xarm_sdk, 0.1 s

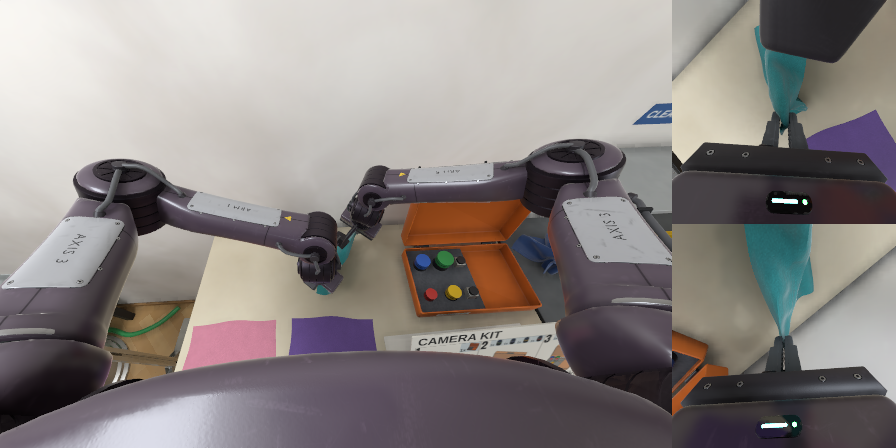R 537 -92 124, 36 1 -93, 56 80 22, 2. L 385 24 123, 29 1 -96, -62 -76 -19, 11. Base. Head -3 54. Camera 129 -4 735, 58 -3 -82, -5 -100 0
right.set_servo_cartesian([536.6, -92.0, 124.0, 166.5, 16.5, 141.3])
right.set_gripper_position(16)
left.set_servo_cartesian([384.7, 24.1, 123.1, -168.5, -12.6, -41.5])
left.set_gripper_position(87)
base.move(0.0, 0.0, 0.0)
head.move(-2.9, 54.4)

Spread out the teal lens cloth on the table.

right.set_servo_cartesian([538.5, -93.4, 139.1, 164.6, 15.6, 136.2])
left.set_servo_cartesian([397.3, 36.2, 138.4, -166.7, -12.3, -46.9])
left.set_gripper_position(57)
base.move(0.1, 0.0, 0.0)
head.move(-2.8, 54.4)
